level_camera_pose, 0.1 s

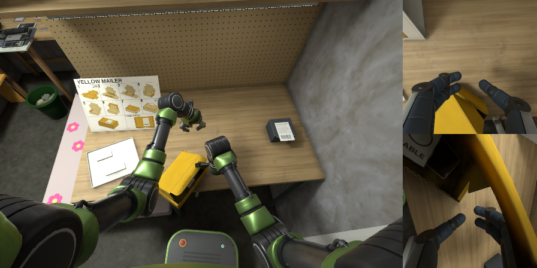R 51 865 370, -7 87 48, -13 -48 86, 15, tips 0 -16 145, 12 16 147, -12 15 146. L -41 798 513, 1 99 16, 100 0 -6, 30, tips 0 24 145, 12 -23 147, -12 -23 147. Base. Camera 974, 0 86 52, 100 0 0
R513716342493587548487452586015t500500500i500500500m500500500 L490699378501599516600500494030t500500500i500500500m500500500 B500500500

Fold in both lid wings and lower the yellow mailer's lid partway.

R519716344493587548487451586016t500500501 L475691382501600509600499500030
